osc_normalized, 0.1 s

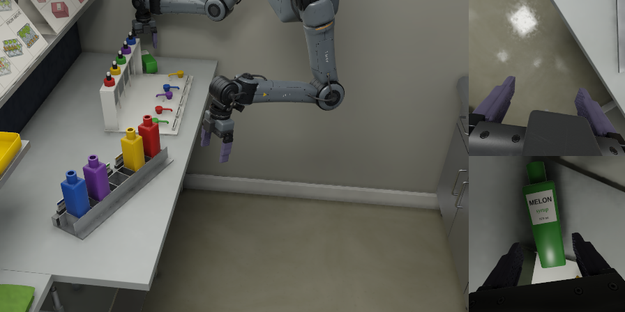R 512 -556 106, 2 2 -100, -97 -23 -2, 74. L 343 351 164, 16 7 -99, 42 -91 0, 94. Base. Camera 547 1734 1183, -15 -79 -60, -98 18 1

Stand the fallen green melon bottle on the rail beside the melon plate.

[-0.001, -0.002, -0.058, -0.005, 0.015, 0.000, -0.57, 0.000, 0.000, 0.000, 0.000, 0.000, 0.000, -1.00, 0.000, 0.000, 0.000]
